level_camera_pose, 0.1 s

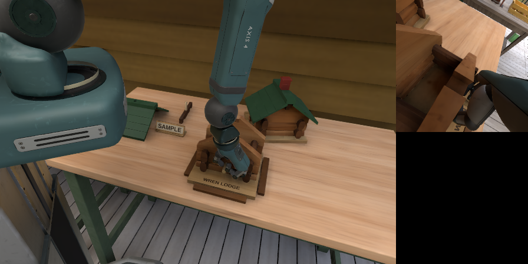R 89 507 535, -34 87 36, 82 46 -33, 9, tips 17 30 107, 18 64 108, 6 43 74. Base. Camera 1375, 1 57 82, 100 -2 0
R522627384466587536582546467009t500500500i500500500m500500500 B500500500

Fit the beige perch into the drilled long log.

R522627383466587536582546467009
